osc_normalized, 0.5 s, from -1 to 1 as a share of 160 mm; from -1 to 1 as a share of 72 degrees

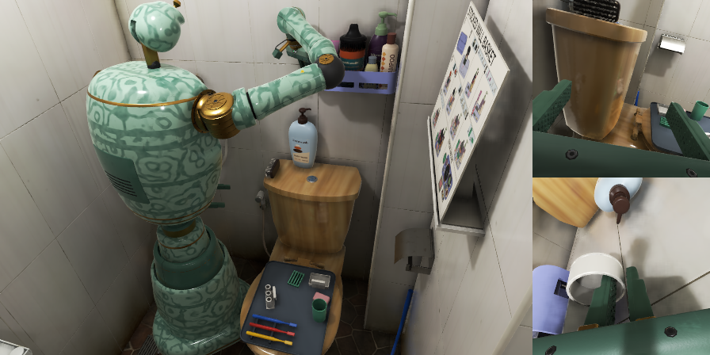R 536 -250 718, 33 -10 -94, 32 95 1, 14. L 262 5 237, 46 -89 0, -89 -46 -1, 106. Base. Camera -608 -885 1228, 64 49 -60, 56 -83 -7

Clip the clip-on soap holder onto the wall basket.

[-0.192, 0.019, 0.240, -0.003, 0.048, 0.031, 0.75, 0.000, 0.000, 0.000, 0.000, 0.000, 0.000, -0.93, 0.000, 0.000, 0.000]
